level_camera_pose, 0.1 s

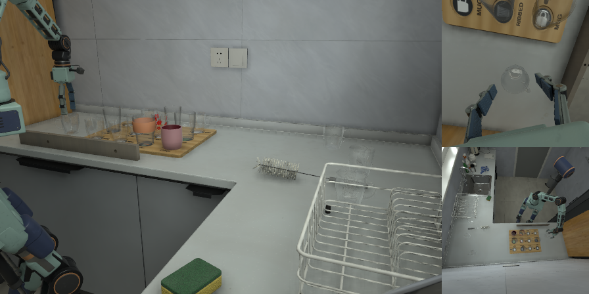R -674 332 1559, 0 100 0, 5 0 -100, 100. Base. Camera 447, 0 31 95, 100 1 0
R331583640500600500505500400100 B500500500

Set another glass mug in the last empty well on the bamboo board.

R332590640
